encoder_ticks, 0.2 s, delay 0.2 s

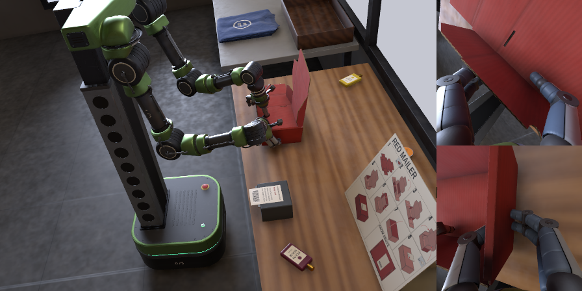R joints 9 4 102 63 -94 76, 556 -141 37, 40 35 -85, 17 -94 -30, 4, tips 0 -12 143, 12 9 144, -12 9 144. L joints -29 15 101 -1 -100 150, 492 48 53, -14 45 -88, 54 -71 -45, 71, tips 0 45 145, 12 -44 147, -12 -43 146. Torso joints 558. Base. Camera 518 -1466 1235, -11 74 -67, 99 2 -15
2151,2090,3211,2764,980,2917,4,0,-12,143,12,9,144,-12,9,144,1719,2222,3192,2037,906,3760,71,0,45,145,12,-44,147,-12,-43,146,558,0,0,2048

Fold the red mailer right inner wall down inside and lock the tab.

2152,2090,3210,2768,979,2915,0,0,11,130,12,-9,135,-12,-8,137,1721,2237,3268,2088,895,3778,55,0,36,145,12,-36,147,-12,-35,146,558,0,0,2048
